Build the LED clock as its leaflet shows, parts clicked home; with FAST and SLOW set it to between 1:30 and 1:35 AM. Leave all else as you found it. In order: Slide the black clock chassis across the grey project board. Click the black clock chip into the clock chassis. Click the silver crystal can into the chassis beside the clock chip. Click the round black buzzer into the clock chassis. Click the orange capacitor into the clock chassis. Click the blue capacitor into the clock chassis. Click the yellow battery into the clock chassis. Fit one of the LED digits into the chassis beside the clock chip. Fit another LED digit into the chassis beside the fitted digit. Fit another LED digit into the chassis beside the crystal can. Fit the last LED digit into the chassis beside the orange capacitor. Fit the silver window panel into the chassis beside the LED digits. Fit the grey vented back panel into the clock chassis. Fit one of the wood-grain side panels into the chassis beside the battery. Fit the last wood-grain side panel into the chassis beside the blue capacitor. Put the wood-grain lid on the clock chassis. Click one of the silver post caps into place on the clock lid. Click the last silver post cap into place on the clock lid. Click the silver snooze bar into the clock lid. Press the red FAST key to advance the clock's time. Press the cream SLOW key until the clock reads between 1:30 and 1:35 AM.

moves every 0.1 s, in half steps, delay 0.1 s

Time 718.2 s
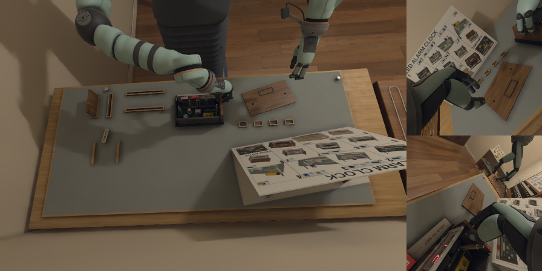C575 R507648323499600492600501508004t512529604i518546605m503545605e420600356 L564633338500600500505500600021t513477605i518444606m503444605e609563416

hold
R498498501502500499500
hold
hold
hold
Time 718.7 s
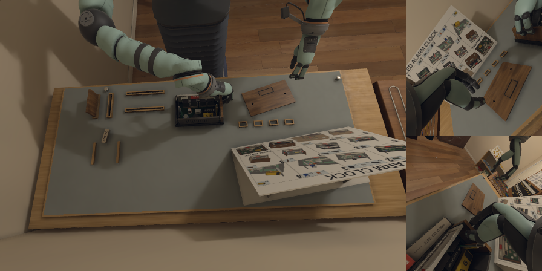C575 R507649323499600495600501508004t512529604i518545605m503545605e421600356 L564633338500600500505500600021t513477605i518444606m503444605e609563416

hold
hold
Rt500504499i500498499m501497499
Rt499500500i500499500m500499500
Rt500499500i500501500m500501500
Rt500499500i500502500m500502500
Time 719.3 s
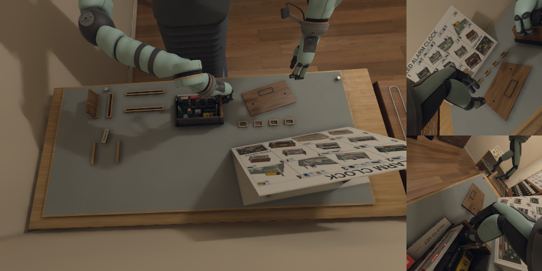C575 R507649323499600495600501508005t512528604i518546605m503545606e421600356 L564633338500600500505500600021t513477605i518444606m503444605e609563416

Rt500498500i500503500m500503500
Rt500497500i500503500m500503500
Rt500497500i500505500m500505500
Rt500499500m500506500
Ri500503500
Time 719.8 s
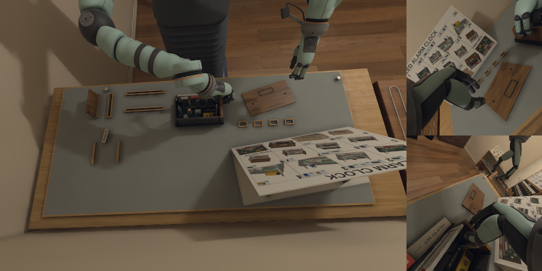C575 R507649323499600495600501508012t512525604i518550605m503549606e421600356 L564633338500600500505500600021t513477605i518444606m503444605e609563416

Ri500502500
hold
hold
R498488504
R498474504
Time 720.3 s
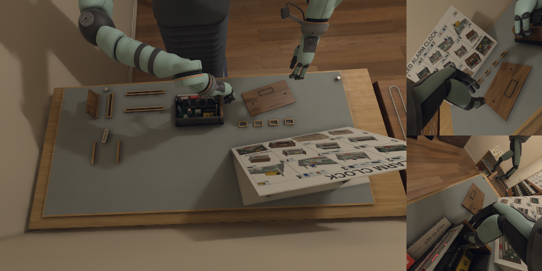C575 R507649323499600495600501508016t512525604i518553605m503554606e421600356 L564633338500600500505500600021t513477605i518444606m503444605e609563416

R498468501
R499472503
R499480503
hold
hold
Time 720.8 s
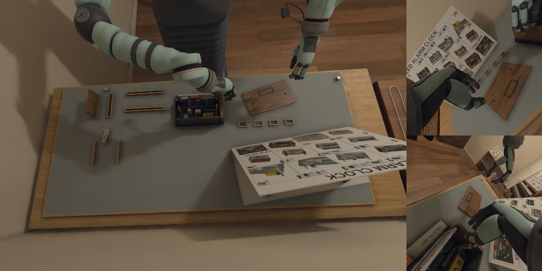C575 R507643323499600495600501508017t512525604i518553605m503554606e420597355 L564633338500600500505500600021t513477605i518444606m503444605e609563416

hold
hold
hold
R495484503t500498500i500502500m501502499
R490470503
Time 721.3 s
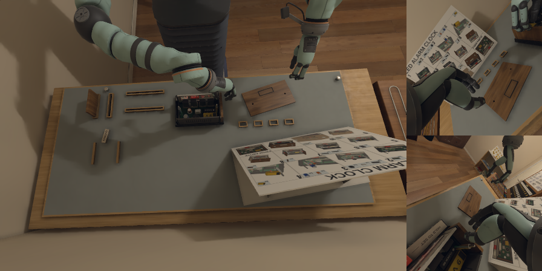C575 R507643323499600495600501508017t512525604i518553605m503554606e420597355 L564633338500600500505500600021t513477605i518444606m503444605e609563416

R477468505
R459474506503500501500
R433482506503502501500
R413490506
R400494509
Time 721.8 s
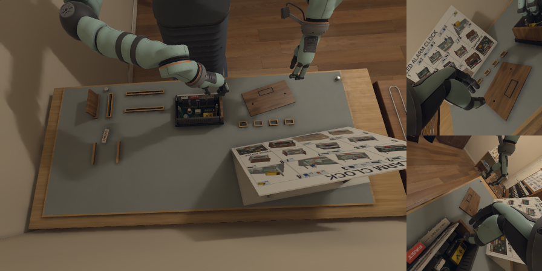C575 R496636323499600496600501507020t512523604i518555605m504556605e406594356 L564633338499600500505500600021t513477605i518444606m503444605e609563416

R396496510502500499500e414496524
R394498511
R394498511503502501500
R394498511
R394498511503500501500
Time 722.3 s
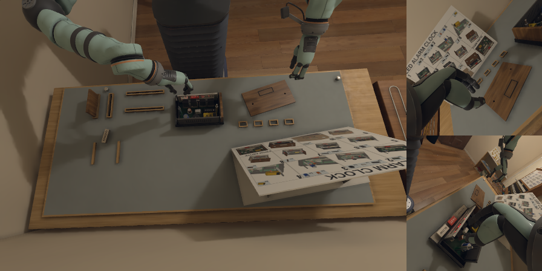C575 R470636325500600496600500506020t512523604i518555605m504556605e386593363 L564633338500600500505500600021t513477605i518444606m503444605e609563416

R393500509503500501500
R393500509
R394498511503502501500
R394498511
R393498509503500501500
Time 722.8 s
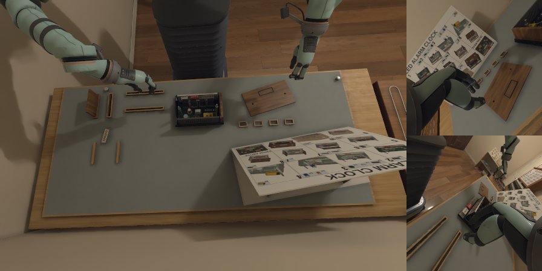C575 R441636328500600497600500505020t512523604i518555605m504556605e367591377 L563633338499600500505500600021t513477605i518444606m503444605e609563416

R395498508
R395498508503502501500
R396498510
R396498510e477478535
R397498509503500501500
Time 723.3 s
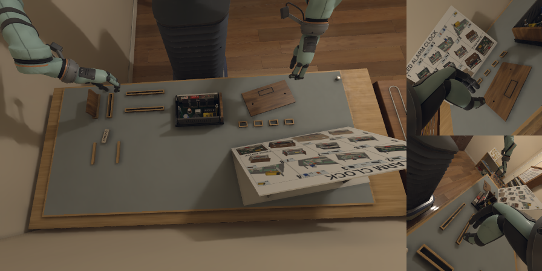C575 R412636330500600499600500504020t512523604i518555605m504556605e356587391 L563633338500600500505500600021t513477605i518444606m503444605e609563416

R409502508503502501500
R424508509
R443516507
R465524505
R483524503
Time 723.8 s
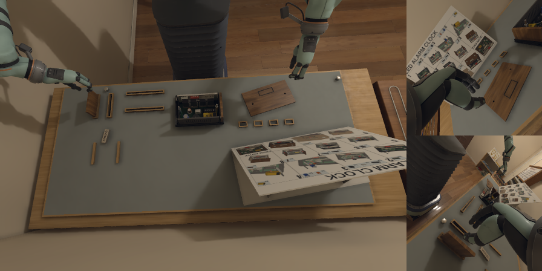C575 R389638332501600500600499503020t512523604i518555605m504556605e352584398 L563633338500600500505500600021t513477605i518444606m503444605e609563416

R495518503
R501508502
R501502502
hold
hold
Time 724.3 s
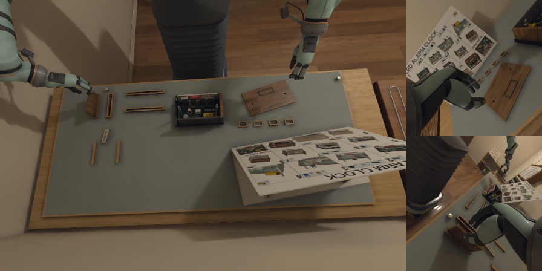C575 R387643332500600500600500504020t512523604i518555605m504556605e352586398 L563633338500600500505500600021t513477605i518444606m503444605e609563416

hold
hold
hold
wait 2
R504496502
hold
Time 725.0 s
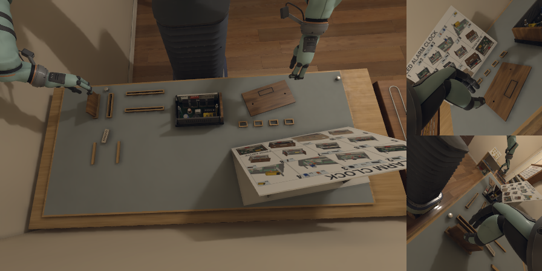C575 R387643332500600500600500503020t512523604i518555605m504556605e352586398 L563633338500600500505500600021t513477605i518444606m503444605e609563416

hold
hold
R502508499
R503520498
R503524498
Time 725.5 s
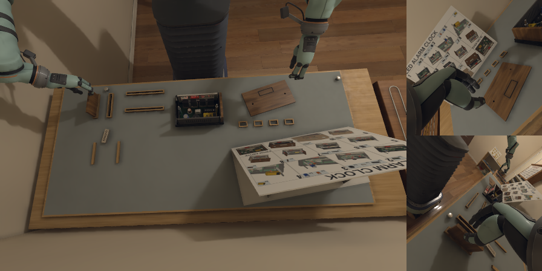C575 R387645332500600500600500503020t512523604i518555605m504556605e352587398 L563633338500600500505500600021t513477605i518444606m503444605e609563416

R501524502
R499520503
R501514502
R501508502
hold
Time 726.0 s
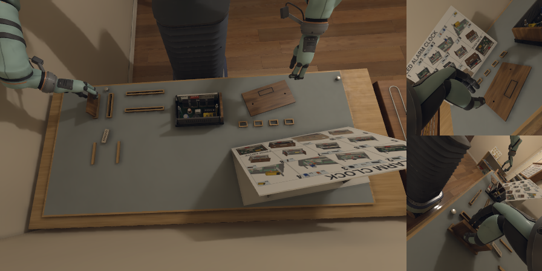C575 R387651331500600500600500503020t512523604i518555605m504556605e353590397 L563633338500600500505500600021t513477605i518444606m503444605e609563416

hold
Rt501503500i499498500m500498500
Rt501505500i499496500m500496500
Ri500496500
Rt500504500i500496500m500496500
Rt500504500i500496500m500496500
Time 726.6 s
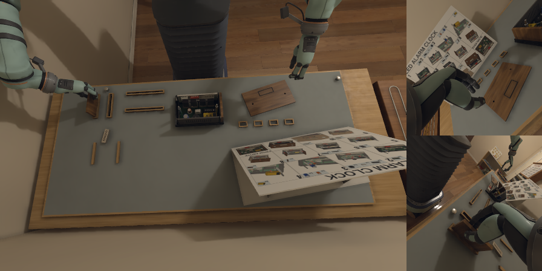C575 R387651331500600500600500503012t513527604i518552605m504552605e353591397 L563633338500600500505500600021t513477605i518444606m503444605e609563416

Ri500496500m500496500
Rt500504500i500496500m500496500
Rt500502500i500495500m499496500
Rt500501500i500499500m499500500
Rt500505498i500498498m500500499
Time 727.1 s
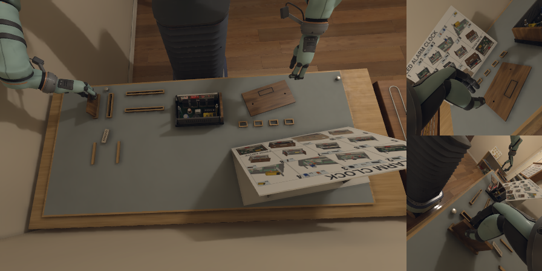C575 R387651331500600500600500503006t513529605i518547606m503547605e353591397 L563633338500600500505500600021t513477605i518444606m503444605e609563416

Rt501510497i500496498m500499499
Rt501509497
Rm500497499
Rt500507498i499494498
hold
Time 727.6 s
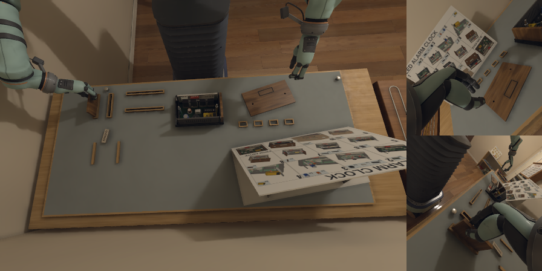C575 R387651331500600500600500503004t513531604i518548605m503548605e353591397 L563633338500600500505500600021t513477605i518444606m503444605e609563416

hold
hold
hold
R501486502
R502476503
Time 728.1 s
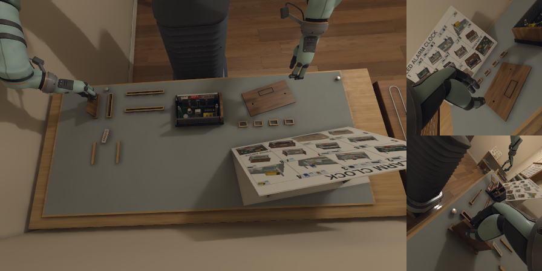C575 R387651331500600500600500503004t513531604i517547605m503548605e353591397 L563633338500600500505500600021t513477605i518444606m503444605e609563416

R504470502
R507466500
R516466500
R525468499
R536472497
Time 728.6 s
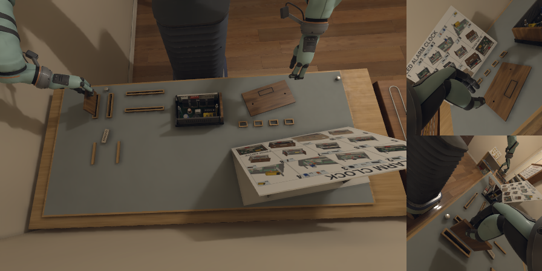C575 R390643331500600500600500503004t513531604i517547605m503548605e352587397 L563633338500600500505500600021t513477605i518444606m503444605e609563416

R548476494e509494480
R561482493e513498476
R569486491
R581490491
R592494489
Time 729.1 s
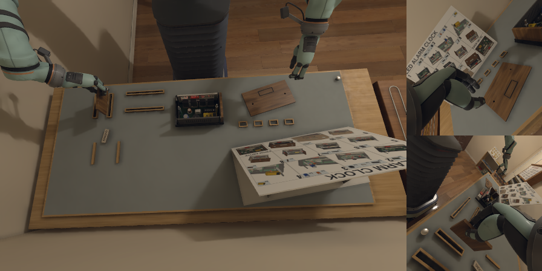C575 R406638328500600500600500503004t513531604i517547605m503548605e355586392 L563633338500600500505500600021t513477605i518444606m503444605e609563416

R597494486
R599496486
R599496486
R598496487
R597496490e551508450
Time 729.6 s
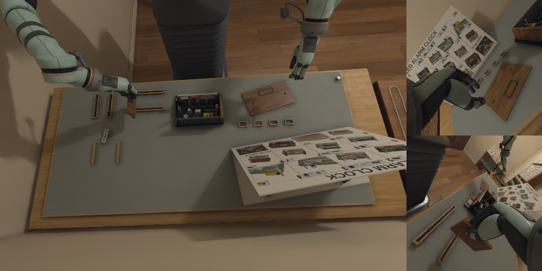C575 R433638324499600501600501504004t512531604i517547605m503548605e365591379 L563633338500600500505500600021t513477605i518444606m503444605e609563416

R594496489
R587496489
R579496492
R563500497
R547504500
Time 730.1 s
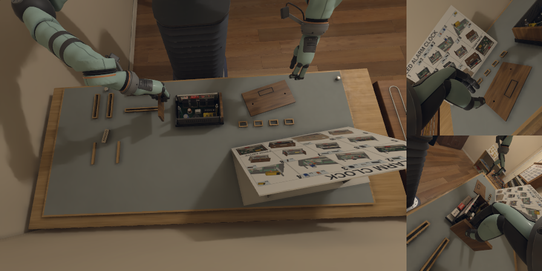C575 R458638321499600501600501504004t512531604i517547605m503548605e380593367 L564633338500600500504500600021t513477605i518444606m503444605e609563416

R530514503
R515524502
R505524501
R501518502
hold
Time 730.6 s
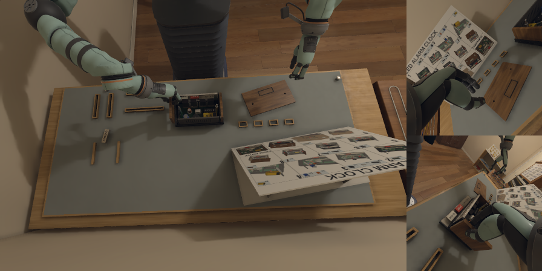C575 R464644321500600500600500504004t512531604i517547605m503548605e385597364 L564633338500600500505500600021t513477605i518444606m503444605e609563416

R498500504
hold
hold
hold
hold
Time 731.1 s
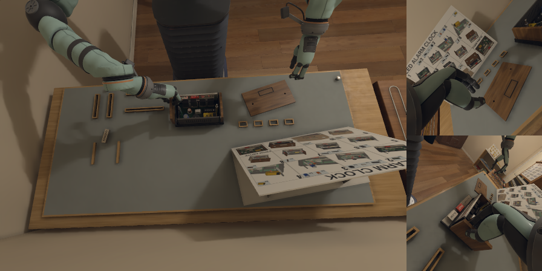C575 R464645321500600500600500503004t512531604i517547605m503548605e385598365 L564633338500600500505500600021t513477605i518444606m503444605e609563416

hold
hold
R497496502
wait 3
R500498504491500496500
R502498508481502493500
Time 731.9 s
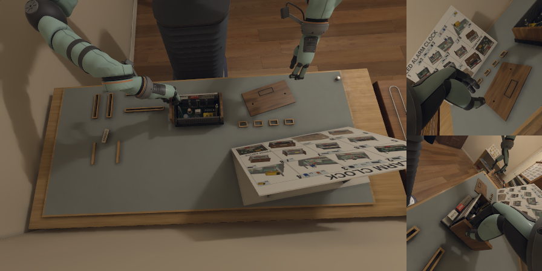C575 R464644321500600500600500503004t512531604i517547605m503548605e385598365 L564633338500600500505500600021t513477605i518444606m503444605e609563416

R502498508
R505498504
R508498502
R511498503
R507500503
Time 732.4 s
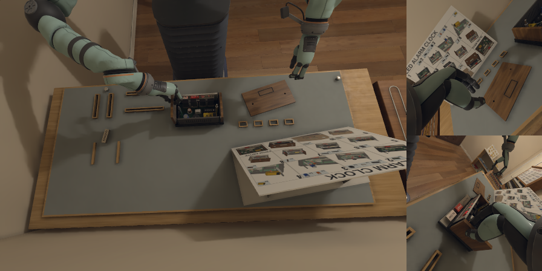C575 R465645321503600492600497503004t512531604i517547605m503548605e383599366 L563633338500600500505500600021t513477605i518444606m503444605e609563416

R501500502
R498500501
R497502502
R499502503
R499502503
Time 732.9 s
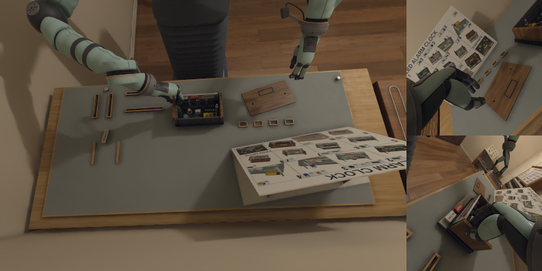C575 R466646321503600492600497503004t512531604i517547605m503548605e384600366 L564633338500600500505500600021t513477605i518444606m503444605e609563416

R499502505
hold
R499500505
R498502504
R498504501
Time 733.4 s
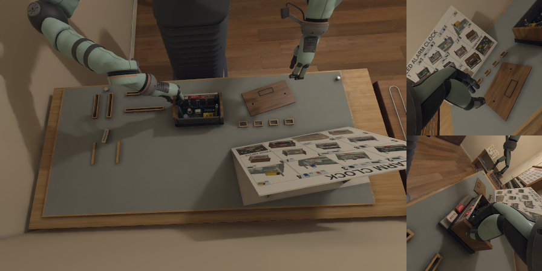C575 R466647322503600492600497503004t512531604i517547605m503548605e384601366 L564633338500600500505500600021t513477605i518444606m503444605e609563416

R499504498503500501500
R498502497507500500500
R501500497507500500500
R499500498504500500500
hold
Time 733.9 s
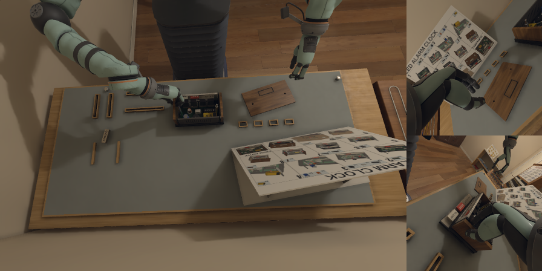C575 R466648321503600496600497503004t512531604i517547605m503548605e385601365 L564633338500600500505500600021t513477605i518444606m503444605e609563416

R498500501
hold
hold
hold
hold
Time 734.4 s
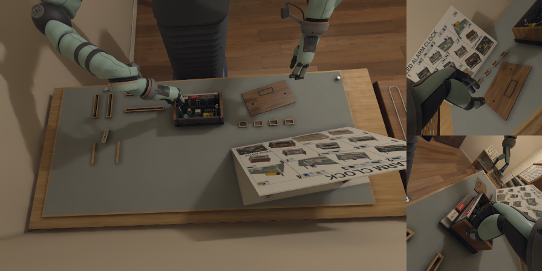C575 R466649321503600497600497502004t512531604i517547605m503548605e386601365 L564633338500600500505500600021t513477605i518444606m503444605e609563416

R498498501t500504499i500498499m500499499
Rt499500500i500500501m500499500
Rt500499500i500501500m500501500
R499498503t500498500i500501500m500502500
Rt500498500i500502499m500503500
Rt500497500i500503500m500503500
Rt500497500i500504500m500503500
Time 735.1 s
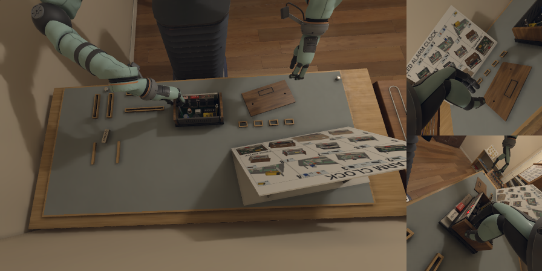C575 R466649321503600497600497502008t512528605i517549605m503550605e386601365 L564633338500600500505500600021t513477605i518444606m503444605e609563416

hold
Ri500502500m500502500
Rt501499500
Ri500501500
hold
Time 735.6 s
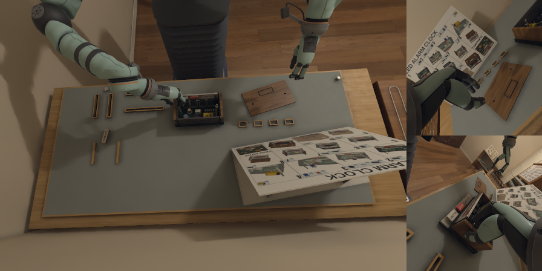C575 R466649321503600497600497502015t512526605i517553605m503553605e386601365 L564633338500600500505500600021t513477605i518444606m503444605e609563416

R498488501
R498474501
R499470503
R499472503
R499480503
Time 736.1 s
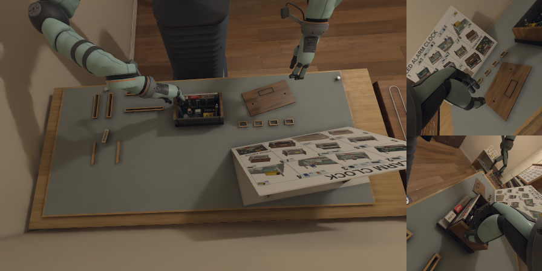C575 R466645321503600497600497502016t513525605i518553605m503554605e385599365 L564633338500600500505500600021t513477605i518444606m503444605e609563416

hold
hold
hold
hold
hold
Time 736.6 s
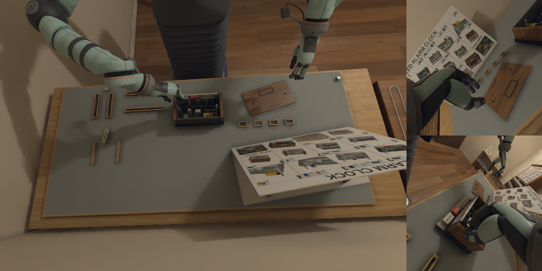C575 R466643321503600497600497502016t513525605i518554605m503554605e385598365 L564633338500600500505500600021t513477605i518444606m503444605e609563416

Lt500501500i500499500m500501500
Lt500508501i499491501m500506497
Lt500519501i497479501m501515482
Lt500528500i496472499m502517468
Lt500526498i496477497m501510466
Lm501504477
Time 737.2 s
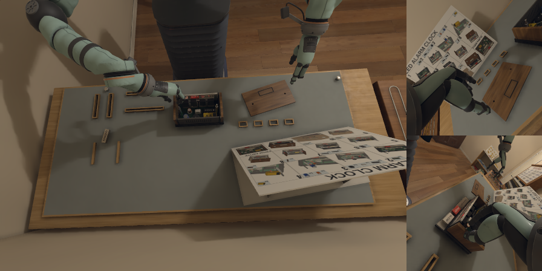C575 R466643321503600497600497502016t513525605i518553605m503554605e385598365 L564633338500600500505500600047t513500606i515419606m505462579e609563416

Lm500501490
Lm500501496
hold
R498490501502502499500 L497492502t500492500i499505501
R498476501503506501500 L494482501498498501500t500487497i499510498
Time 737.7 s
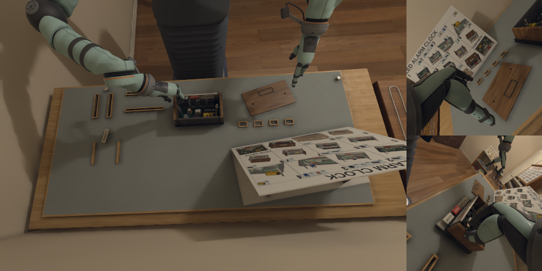C575 R466643321503600497600497502016t513525605i518554605m503554605e385598365 L563633338500600500505500600060t513510603i513412604m505464563e609563416

R495468503501510502500 L482478501497494499500t500485490i500511495
R490466503498516501500e485472502 L466484502495490499500t500487487i500512487
R484466505500520500500e479470508 L458492500493490500500t500492491i500510489
R475468506500520500500 L460498499496490500500t500494499i501506499m500500499
R469472507500522500500 L465506500496490500500t500501499i500500498
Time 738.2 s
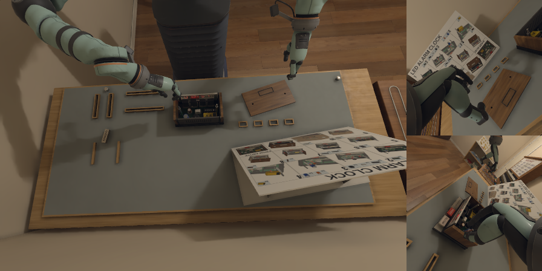C575 R463634321502600497599498487016t513525605i518554605m503554605e380590366 L555630338500600496496504600029t513490592i513431594m505464563e608564410

R465478507502526499500 L473514502495490499500t500499499i500501499
R459478509502528499500 L478522502495490499500t500490497i501511495m500500498
R452482510501528502500 L482528501496490500500t500500499i500499498m500500501
R448486511501530502500 L487534501495490499500t500497498i500503498m500500501
R443488511501534502500 L488540503493488497500t500504500i499496500
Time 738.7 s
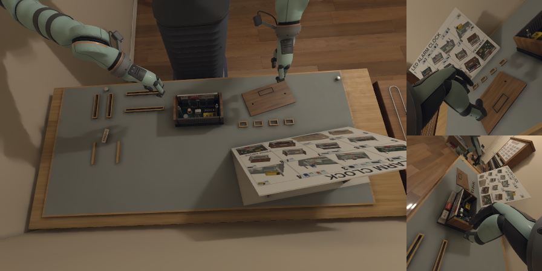C575 R453629323501600498593498463016t513525605i518554605m503554605e372585372 L550636337501600492487508599024t513486591i513435591m505464562e606567404

R441490510501536502500 L490548503492486498500i500498500e487530463
R442492512502536499500 L492554502492484498500t500503500e487538463
R442494512502534499500 L494554501492484498500e486546466
R442496512501534502500 L497552502492484498500e483546468
R440498513501536502500 L498542504495488499500
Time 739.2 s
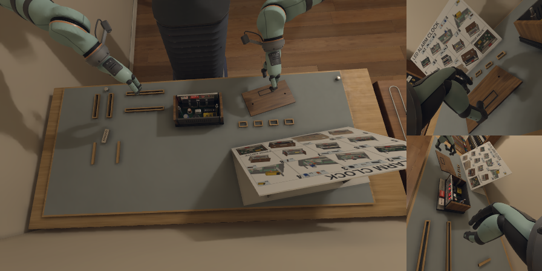C575 R436628326500600498575499434016t513525605i518554605m503554605e360579384 L548651337504599485474516595028t513489591i513433591m505464562e602578394

R440496513503536501500 L499530503
R442496512503534501500 L499516503
R442498512501534502500
R442498512500536500500
R442498512500536500500
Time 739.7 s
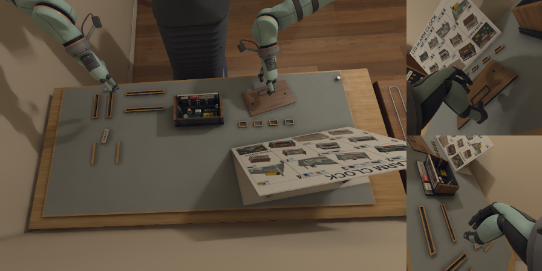C575 R420628329500600500548500412016t513525605i518554605m503554605e353573396 L548657337505599484470517594028t513489590i513433591m505464562e601584391

R443500511501534502500
R448502511501530502500
R457508510502526499500
R467512508502522499500
R480514505501518502500
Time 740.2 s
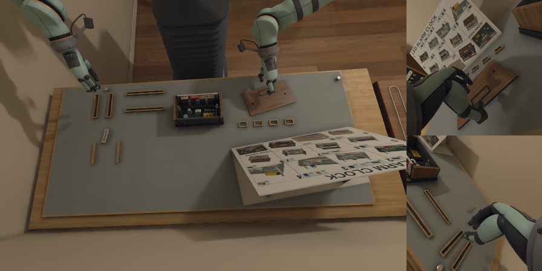C575 R406630331501600501521500402016t513525605i518554605m503554605e350569406 L548657337505599484470517594028t513489590i513433591m505464562e601584391

R490512503499512503500
R497506502500506500500
R499500503500502500500
hold
hold
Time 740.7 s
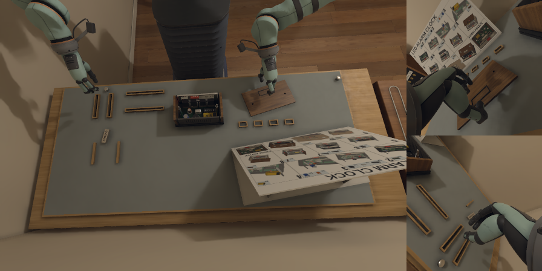C575 R403632332500600501513501401016t513525605i518554605m503554605e350569406 L548657337505599484470517594028t513489590i513433591m505464562e601584391

hold
hold
L501498502
R503496501 L503498501
hold
hold
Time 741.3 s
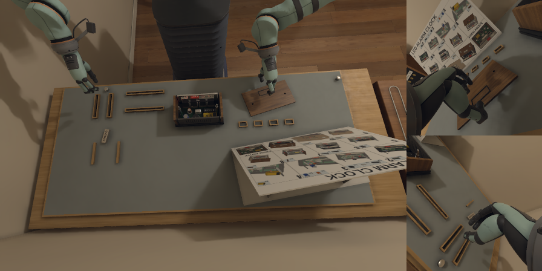C575 R403632331500600501513501401016t513525605i518554605m503554605e350569406 L548657337505599484470517594028t513489590i513433591m505464562e601584391

hold
L501508502499500498500
L503518501
L503522501
L503524501
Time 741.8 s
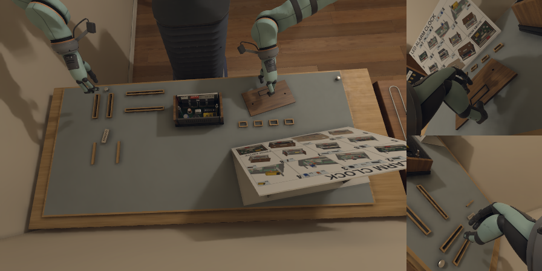C575 R404632331500600501513501401016t513525605i518554605m503554605e350569406 L548660337506598483470518594028t513489590i513433591m505464562e600585391

L501520502
L499514503
L501506502
R501498502 Lt501498500i500503500
L503506501t501496500i500505500
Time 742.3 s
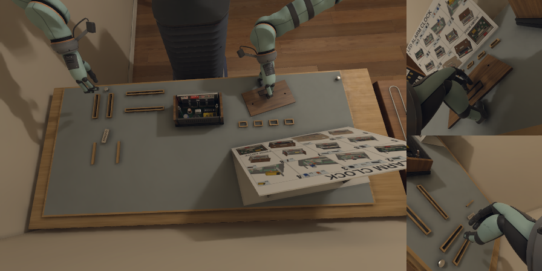C575 R403632332500600501513501401016t513525605i518554605m503554605e350569406 L548664337506598483470518594027t512488590i513433591m505464562e600588390

R503498501
Lt501496500i500505500
Li501505500
Li500500501
Lt501496500i500499500
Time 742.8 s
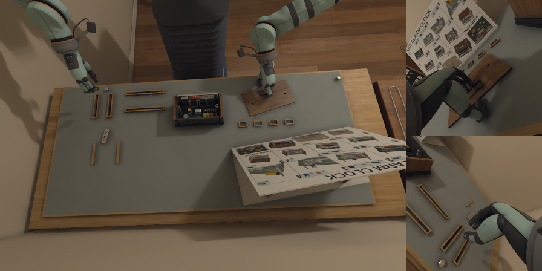C575 R403632332500600501513501401016t513525605i518554605m503554605e350570406 L548664337505599484470517594022t513486590i514439591m505464562e600588390

Lt501496501
Lt501499501i500500501
Lt500498500i500504499m500500499
Lt501495500i501508498m500500497
Lt501492499i502509497
Lt501495499i501506498m501500497
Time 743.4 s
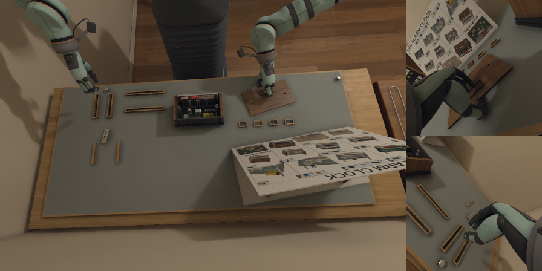C575 R403632332500600501513501401016t513525605i518554605m503554605e350570406 L548664337506598483470517594019t513483590i514440591m505463561e600588390

Lm501500497
L502504499t501494499i501507498
Li501508498m500500497
Lt501493498
hold
Lm500500498
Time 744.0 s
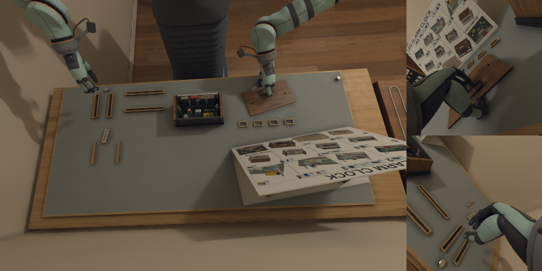C575 R403632332500600501513501401016t513525605i518554605m503554605e350570406 L548664337506598483470518594019t513483590i514440591m506463556e600588390

hold
hold
L502494499i501509497m500499499
L502482499
L501470502
L499462503500502500500
